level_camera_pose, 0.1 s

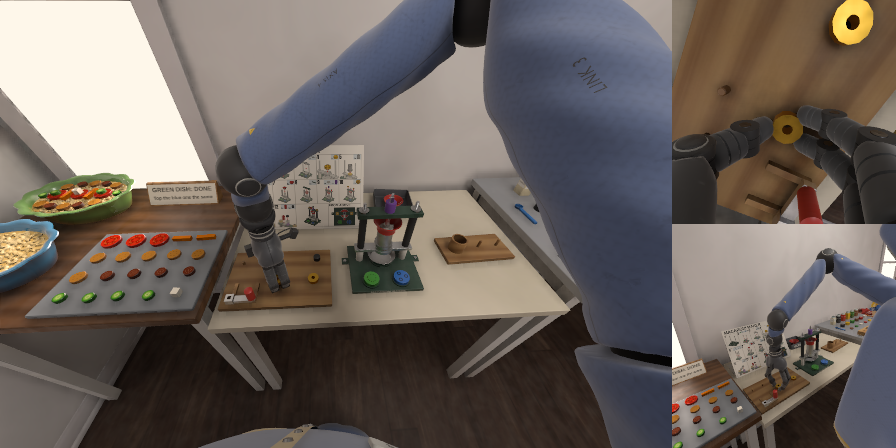R -175 551 382, 0 100 0, 46 0 -89, 21, tips 0 -21 176, 15 22 178, -15 21 178. Head 8 42. Camera 588, 0 67 74, 100 0 0
R456638345500600500546500411021t500500500i500500500m500500500 E500500

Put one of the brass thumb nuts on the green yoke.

R456638345499600500546501411003t500518492i500485494m500487495
